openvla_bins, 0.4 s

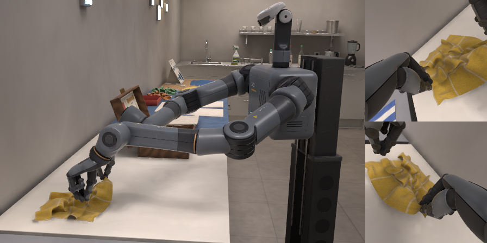R -274 184 1449, -2 98 20, -97 2 -22, 0, tips 15 39 124, 24 50 125, 6 50 125, -14 43 56. L -296 223 1269, -1 97 22, 99 5 -16, 0, tips 16 -41 124, 24 -51 125, 6 -50 125, -14 -43 57. Base. Camera 1415, 1 -98 -21

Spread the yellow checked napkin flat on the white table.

129 117 132 128 131 129 0 128 128 128 128 128 128 128 128 128 128 128 128 132 119 126 128 124 128 0 128 127 127 128 129 128 128 128 128 128 128 131 128 128 128
